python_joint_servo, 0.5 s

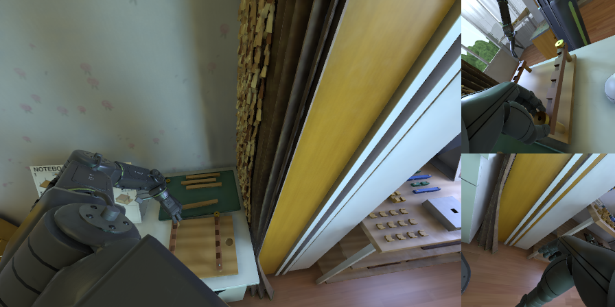R joints -25 38 -33 86 -10 -16 42, 222 -260 734, -9 -3 -100, 95 29 -10, 81, tips 13 -10 103, 18 89 104, 3 90 105, -11 90 102, -24 88 86. L joints 29 68 -87 59 -35 56 38, 275 461 841, 1 0 -100, 8 100 0, 17, tips 12 -25 104, 20 -54 105, 5 -54 105, -8 -34 50, -18 -34 44. Torso joints 923. Base. Head 35 45. Camera 118 49 1596, 58 41 -70, 58 -81 0
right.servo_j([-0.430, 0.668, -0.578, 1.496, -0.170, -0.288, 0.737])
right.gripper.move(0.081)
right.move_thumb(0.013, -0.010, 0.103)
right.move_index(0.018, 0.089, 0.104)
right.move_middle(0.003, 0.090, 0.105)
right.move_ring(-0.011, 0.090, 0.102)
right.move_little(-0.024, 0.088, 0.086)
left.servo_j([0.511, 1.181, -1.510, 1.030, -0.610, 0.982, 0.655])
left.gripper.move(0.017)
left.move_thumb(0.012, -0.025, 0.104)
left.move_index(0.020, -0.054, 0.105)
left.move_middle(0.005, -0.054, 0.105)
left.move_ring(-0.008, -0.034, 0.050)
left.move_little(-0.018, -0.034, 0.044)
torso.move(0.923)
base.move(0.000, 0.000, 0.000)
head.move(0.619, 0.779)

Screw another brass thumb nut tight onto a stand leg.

right.servo_j([-0.431, 0.667, -0.578, 1.495, -0.171, -0.287, 0.737])
left.servo_j([0.767, 1.045, -1.711, 1.072, -1.277, 1.254, 0.258])
left.gripper.move(0.002)
left.move_thumb(0.013, -0.042, 0.099)
left.move_index(0.019, -0.046, 0.103)
left.move_middle(0.004, -0.048, 0.102)
left.move_ring(-0.008, -0.035, 0.048)
head.move(0.617, 0.779)
